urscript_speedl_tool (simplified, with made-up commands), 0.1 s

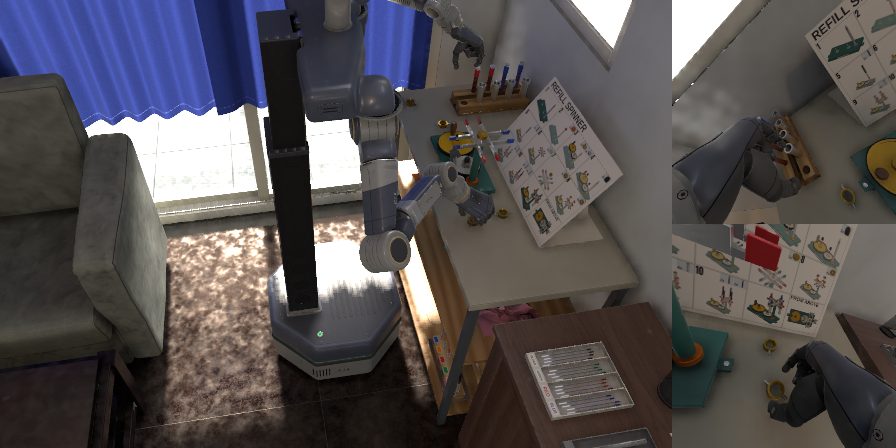R 380 1232 1111, 6 97 25, 97 0 -22, 31, tips 15 15 124, 15 78 125, 7 44 74, -10 41 65, -21 39 59. L 400 1047 1587, 0 100 0, -99 0 -15, 32, tips 15 -14 125, 15 -79 125, 6 -44 74, -10 -40 66, -21 -39 60. Base. Camera 2069, -1 75 66, 100 2 0

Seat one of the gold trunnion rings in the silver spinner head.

right: speedl(in_tool([-0.013, 0.003, 0.056, 0.00, 0.00, 0.00]), a=5)
right: rq_move(191)
right: set_thumb([0.000, 0.000, 0.000])
right: set_index([0.000, 0.000, 0.000])
right: set_middle([0.000, 0.000, 0.000])
right: set_ring([0.000, 0.000, 0.000])
right: set_little([0.000, 0.000, 0.000])
left: speedl(in_tool([0.000, 0.000, 0.000, 0.00, 0.00, 0.00]), a=5)
left: rq_move(169)
left: set_thumb([0.000, 0.000, 0.000])
left: set_index([0.000, 0.000, 0.000])
left: set_middle([0.000, 0.000, 0.000])
left: set_ring([0.000, 0.000, 0.000])
left: set_little([0.000, 0.000, 0.000])
set_base([0.000, 0.000, 0.00])
